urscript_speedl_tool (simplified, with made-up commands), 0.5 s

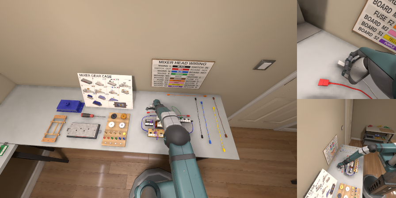R 44 924 489, -25 97 6, 23 0 97, 0, tips 19 45 106, 22 55 108, 7 45 62. Base. Head 82 58. Camera 930, 0 85 53, 100 0 0

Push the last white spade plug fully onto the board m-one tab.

speedl(in_tool([0.010, 0.001, -0.097, -0.01, 0.00, 0.02]), a=5)
rq_move(254)
set_thumb([0.000, 0.000, 0.000])
set_index([0.000, 0.000, 0.000])
set_middle([0.000, 0.000, 0.000])
set_base([0.000, 0.000, 0.000])
set_head([0.00, 0.00])
